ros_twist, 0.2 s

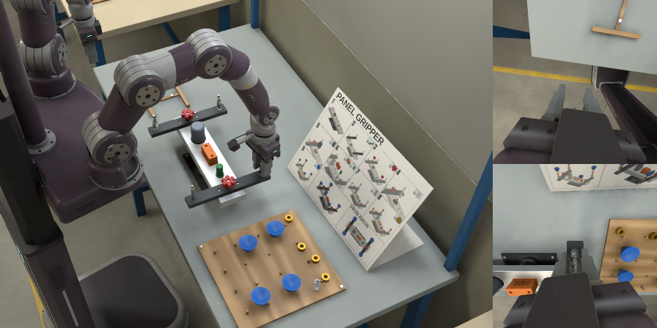R 454 -250 106, 0 0 -100, 2 -100 0, 27. L 262 409 167, 0 0 -100, -21 -98 0, 37. Base. Camera -271 -1192 1448, 39 54 -74, 82 -58 0

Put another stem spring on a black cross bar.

right_twist: {linear: {x: -0.001, y: 0.001, z: -0.004}, angular: {x: 0.00, y: 0.00, z: 0.00}}
right_gripper: {position: 0.027}
left_twist: {linear: {x: 0.000, y: 0.000, z: 0.000}, angular: {x: 0.00, y: 0.00, z: 0.00}}
left_gripper: {position: 0.037}
cmd_vel: {linear: {x: 0.000, y: 0.000}, angular: {z: 0.00}}
